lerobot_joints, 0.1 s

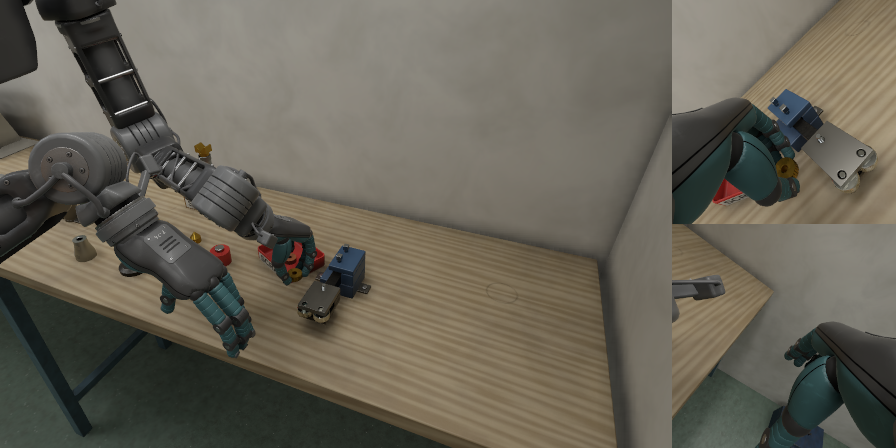R joints 9 5 -39 115 -14 -90 37, 458 -23 200, 0 0 -100, 100 0 0, 96, tips 15 -12 123, 21 106 124, 4 106 125, -13 107 122. L joints 4 8 -27 100 -28 -104 93, 449 213 86, 1 -1 -100, -30 -95 1, 21, tips 15 -29 124, 23 -64 125, 6 -65 125, -10 -43 56. Torso joints 579. Base. Camera 763 -308 597, -34 76 -56, 92 40 -1
{"right_j1.pos": 9.3, "right_j2.pos": 5.0, "right_j3.pos": -39.1, "right_j4.pos": 114.6, "right_j5.pos": -13.5, "right_j6.pos": -89.7, "right_j7.pos": 37.4, "right_grip.pos": 100, "right_thumb_x.pos": 14.9, "right_thumb_y.pos": -12.0, "right_thumb_z.pos": 123.1, "right_index_x.pos": 21.1, "right_index_y.pos": 105.7, "right_index_z.pos": 124.2, "right_middle_x.pos": 3.9, "right_middle_y.pos": 106.3, "right_middle_z.pos": 125.3, "right_ring_x.pos": -12.6, "right_ring_y.pos": 106.7, "right_ring_z.pos": 121.6, "left_j1.pos": 3.9, "left_j2.pos": 8.2, "left_j3.pos": -26.7, "left_j4.pos": 100.1, "left_j5.pos": -28.0, "left_j6.pos": -103.6, "left_j7.pos": 93.1, "left_grip.pos": 22, "left_thumb_x.pos": 14.9, "left_thumb_y.pos": -29.0, "left_thumb_z.pos": 124.1, "left_index_x.pos": 23.5, "left_index_y.pos": -64.3, "left_index_z.pos": 125.3, "left_middle_x.pos": 6.4, "left_middle_y.pos": -65.3, "left_middle_z.pos": 125.1, "left_ring_x.pos": -10.0, "left_ring_y.pos": -42.7, "left_ring_z.pos": 56.1, "t1.pos": 578.7, "forward.pos": 0.0, "left.pos": 0.0, "turn_left.pos": 0.0}

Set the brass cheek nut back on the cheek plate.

{"right_j1.pos": 9.2, "right_j2.pos": 5.0, "right_j3.pos": -39.1, "right_j4.pos": 114.6, "right_j5.pos": -13.5, "right_j6.pos": -89.7, "right_j7.pos": 37.4, "right_grip.pos": 100, "right_thumb_x.pos": 14.9, "right_thumb_y.pos": -12.0, "right_thumb_z.pos": 123.1, "right_index_x.pos": 21.1, "right_index_y.pos": 105.6, "right_index_z.pos": 124.3, "right_middle_x.pos": 3.9, "right_middle_y.pos": 106.3, "right_middle_z.pos": 125.3, "right_ring_x.pos": -12.6, "right_ring_y.pos": 106.7, "right_ring_z.pos": 121.6, "left_j1.pos": 10.1, "left_j2.pos": 3.9, "left_j3.pos": -24.0, "left_j4.pos": 93.5, "left_j5.pos": -30.0, "left_j6.pos": -108.1, "left_j7.pos": 96.2, "left_grip.pos": 6, "left_thumb_x.pos": 16.7, "left_thumb_y.pos": -42.1, "left_thumb_z.pos": 120.3, "left_index_x.pos": 22.7, "left_index_y.pos": -59.1, "left_index_z.pos": 124.0, "left_middle_x.pos": 6.0, "left_middle_y.pos": -58.8, "left_middle_z.pos": 123.1, "left_ring_x.pos": -9.9, "left_ring_y.pos": -43.1, "left_ring_z.pos": 55.7, "t1.pos": 578.7, "forward.pos": 0.2, "left.pos": 0.0, "turn_left.pos": 0.0}
